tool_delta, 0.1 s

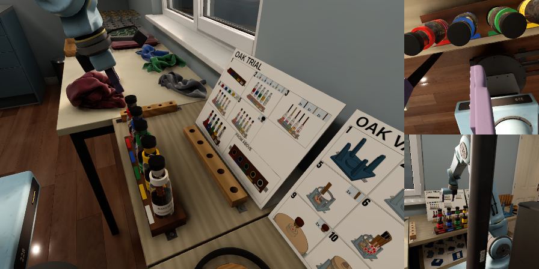R -189 219 475, 24 96 11, 42 0 -91, 62. Base. Camera 477, 1 60 80, 100 -1 0

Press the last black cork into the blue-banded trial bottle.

R486499488500500500510 B500500500
